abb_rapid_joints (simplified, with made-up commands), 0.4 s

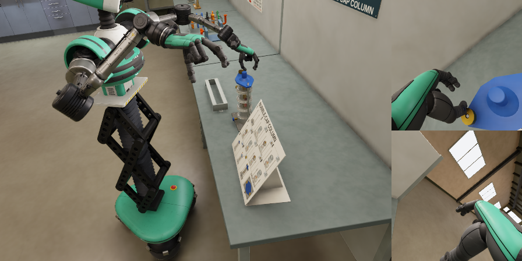R joints 75 70 -40 105 47 -75 29, 556 -402 1398, 47 -25 -85, 86 -8 50, 96, tips 15 -10 123, 24 103 125, 6 103 125, -10 40 66, -22 39 59. L joints 91 59 -99 98 53 -65 71, 567 308 1083, 1 0 -100, -92 -38 -1, 36, tips 22 -33 122, 24 -84 125, 6 -84 126, -10 -41 66, -22 -39 59. Torso joints 405. Base. Camera 765 -1127 1740, -28 76 -58, 96 27 -11
T_ROB_R: MoveAbsJ [75.2,69.8,-39.8,105.2,47.4,-74.6,28.9], v10, fine, tool0;
T_ROB_R: g_MoveTo 96.0;
T_ROB_R: Set_thumb [15.3,-9.5,123.5];
T_ROB_R: Set_index [23.7,103.5,125.0];
T_ROB_R: Set_middle [6.1,103.4,125.1];
T_ROB_R: Set_ring [-9.8,40.2,65.7];
T_ROB_R: Set_little [-21.7,38.9,59.5];
T_ROB_L: MoveAbsJ [91.0,59.4,-98.9,97.7,53.3,-65.5,71.3], v10, fine, tool0;
T_ROB_L: g_MoveTo 36.0;
T_ROB_L: Set_thumb [22.4,-33.2,121.9];
T_ROB_L: Set_index [24.0,-84.4,125.4];
T_ROB_L: Set_middle [6.0,-83.9,125.7];
T_ROB_L: Set_ring [-10.2,-40.6,66.2];
T_ROB_L: Set_little [-21.6,-38.9,59.5];
Set_torso [405.0];
Set_base [0.0,0.0,0.0];

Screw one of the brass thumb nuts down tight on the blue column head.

T_ROB_R: Set_thumb [15.4,-9.5,123.8];
T_ROB_R: Set_index [23.7,103.4,125.0];
T_ROB_R: Set_middle [6.0,103.3,125.1];
T_ROB_R: Set_ring [-9.9,40.2,65.8];
T_ROB_R: Set_little [-21.4,38.9,59.5];
T_ROB_L: MoveAbsJ [90.9,60.1,-99.3,100.5,52.8,-66.5,72.8], v30, fine, tool0;
T_ROB_L: g_MoveTo 92.5;
T_ROB_L: Set_thumb [23.7,23.6,118.1];
T_ROB_L: Set_index [23.9,-84.6,125.4];
T_ROB_L: Set_middle [6.0,-84.0,125.7];
T_ROB_L: Set_ring [-10.2,-40.7,66.3];
T_ROB_L: Set_little [-21.4,-38.9,59.5];
Set_base [0.0,0.1,0.0];
